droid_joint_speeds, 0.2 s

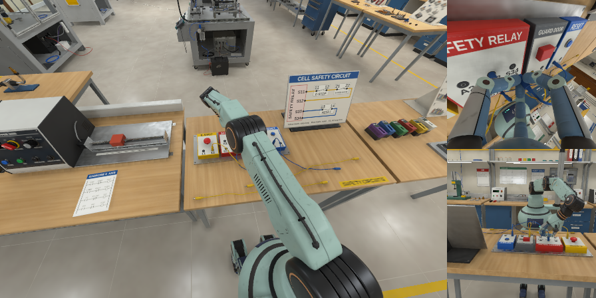R joints -14 69 35 -30 99 138, 580 35 93, -32 -56 -76, -38 -66 65, 7, tips 0 -10 142, 12 4 143, -12 4 143. Torso joints 275. Base. Camera 45 200 715, 58 -8 -81, -14 -99 0

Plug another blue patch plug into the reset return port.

[0.01, 0.12, -0.17, -0.03, 0.05, -0.03, 1.00, 0.000, 0.000, 0.000, 0.000, 0.000, 0.000, 0.000, 0.000, 0.000, 0.000, 0.000, 0.000, 0.00]
